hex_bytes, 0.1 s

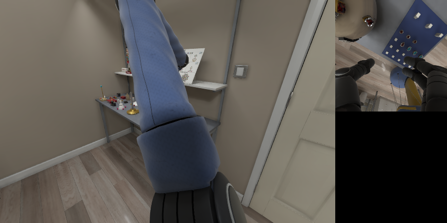R 22 335 856, -6 99 -13, 97 3 -26, 73, tips 0 -55 177, 15 41 171, -15 40 170. Base. Head -72 22. Camera 1284, 0 39 92, 100 0 0

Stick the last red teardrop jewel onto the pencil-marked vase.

80A8669537CF844934A5680083D7B38007DF7F88007D27F6800800800800800
